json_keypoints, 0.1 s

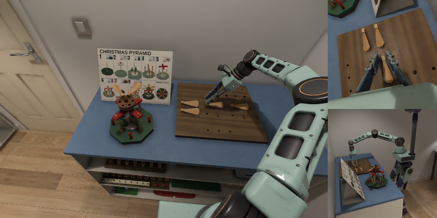R 639 -53 77, -3 52 -86, 100 0 -3, 26. Base. Head 5 48. Camera -2 142 680, 67 6 -74, 9 -100 0
{"arm": {"points": [642.4, -115.3, 180.2, 616.1, -53.5, 78.1, 662.3, -53.4, 76.7]}, "base": [0.0, 0.0, 0.000], "head": [0.089, 0.839]}

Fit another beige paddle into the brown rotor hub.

{"arm": {"points": [642.0, -117.5, 167.9, 615.3, -56.7, 65.3, 661.5, -56.6, 63.8]}, "base": [-0.1, 0.1, 0.000], "head": [0.089, 0.837]}
